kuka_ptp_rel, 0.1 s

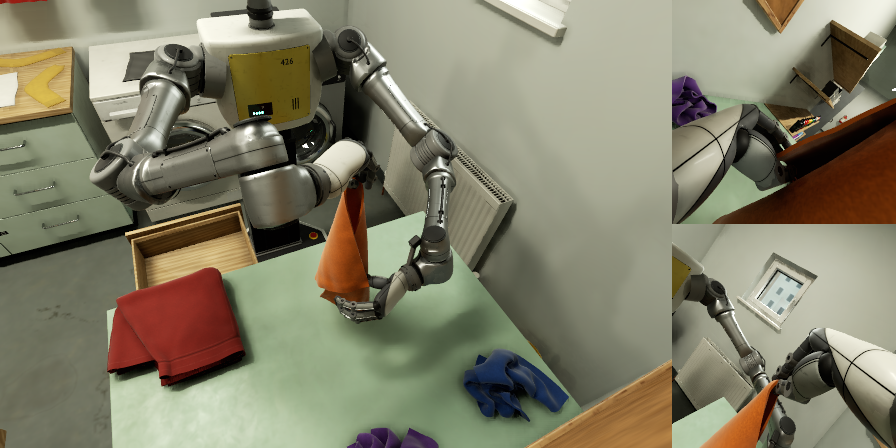R joints 80 38 -38 76 140 -79 -54, 614 23 1292, -24 52 -82, -35 74 58, 0, tips 17 41 135, 25 53 136, 9 57 136, -11 51 131. L joints 55 33 -48 68 134 -51 3, 685 -18 1012, -54 -80 -25, -83 56 0, 22, tips 15 -32 134, 25 -69 135, 7 -70 135, -11 -70 132. Torso joints 786. Base. Camera 1065 -231 1748, -59 29 -75, 39 92 5

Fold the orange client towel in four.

L: GRIP(14.8)
L: SET_thumb({thumb_x 1.0, thumb_y -1.0, thumb_z 0.0})
L: SET_index({index_x 0.0, index_y 2.0, index_z 0.0})
L: SET_middle({middle_x 0.0, middle_y 2.0, middle_z 0.0})
L: SET_ring({ring_x 0.0, ring_y 1.0, ring_z 0.0})
